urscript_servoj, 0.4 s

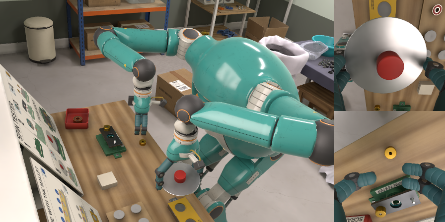R joints 117 50 -70 124 93 -92 33, 387 -41 68, 1 0 -100, 39 92 1, 35, tips 0 -27 130, 12 25 131, -12 25 131. L joints 148 96 -107 129 -73 82 58, 414 273 128, 0 0 -100, 100 0 0, 93, tips 0 58 145, 12 -54 147, -12 -51 147. Torso joints 297. Base. Camera 804 803 797, -43 -70 -56, -88 46 10
servoj([2.0335, 0.8766, -1.2202, 2.1727, 1.6226, -1.6099, 0.5807]) # right
rq_move(185) # right
set_thumb([0.000, -0.027, 0.130]) # right
set_index([0.012, 0.025, 0.131]) # right
set_middle([-0.012, 0.025, 0.131]) # right
servoj([2.5916, 1.6831, -1.8592, 2.2434, -1.2678, 1.4381, 1.0091]) # left
rq_move(67) # left
set_thumb([0.000, 0.058, 0.145]) # left
set_index([0.012, -0.054, 0.147]) # left
set_middle([-0.012, -0.051, 0.147]) # left
set_torso([0.297])
set_base([0.000, 0.000, 0.0000])

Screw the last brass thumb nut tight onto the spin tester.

servoj([1.9796, 0.8271, -1.2690, 2.1920, 1.5315, -1.5799, 0.4906]) # right
set_index([0.012, 0.026, 0.131]) # right
servoj([2.5933, 1.6836, -1.8580, 2.2435, -1.2665, 1.4401, 1.0094]) # left
rq_move(97) # left
set_thumb([0.000, 0.041, 0.146]) # left
set_index([0.012, -0.039, 0.148]) # left
set_middle([-0.012, -0.044, 0.148]) # left
